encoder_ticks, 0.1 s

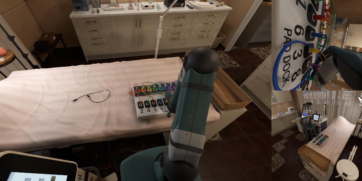R joints 27 39 136 -54 -63, 494 -244 77, 25 -73 -64, 95 32 0, 1, tips 17 33 107, 19 54 110, 7 45 62. Torso joints 620. Base. Head -12 49. Camera 16 156 798, 64 -14 -75, -21 -98 0
2351,2493,3594,1430,1329,1,17,33,107,19,54,110,7,45,62,620,0,0,2048,1908,2605

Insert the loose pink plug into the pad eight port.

2351,2495,3595,1428,1330,1,18,44,101,21,41,101,7,44,65,620,0,0,2048,1908,2604
